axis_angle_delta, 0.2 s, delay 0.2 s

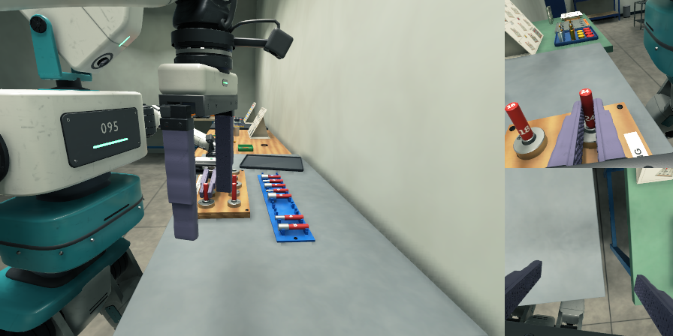R 420 -160 225, 0 0 -100, 0 -100 0, 128. L 257 241 63, 16 -92 -35, -98 -17 0, 14. Base. Camera 534 -454 367, -18 94 -29, 98 19 2

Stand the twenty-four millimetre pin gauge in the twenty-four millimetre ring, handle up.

right position: 0.0 0.0 0.0
left position: 0.0 0.0 -0.1; rotation: -0.98 -0.02 -0.21 0.2; gripper: 3.1
base: 0.0 0.0 0.0
